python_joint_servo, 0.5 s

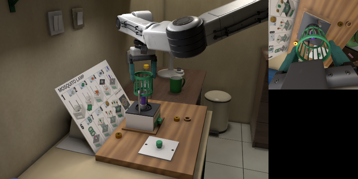R joints -20 72 86 90 -72 -94 12, 765 -233 1017, 0 0 -100, -99 -16 0, 81. Torso joints 546. Base. Camera 857 765 1359, -5 -93 -37, -100 6 -3
arm.servo_j([-0.348, 1.251, 1.506, 1.573, -1.256, -1.633, 0.206])
arm.gripper.move(0.081)
torso.move(0.546)
base.move(0.000, 0.000, 0.000)

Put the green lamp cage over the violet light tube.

arm.servo_j([-0.351, 1.175, 1.576, 1.514, -1.179, -1.543, 0.242])
arm.gripper.move(0.077)
torso.move(0.547)
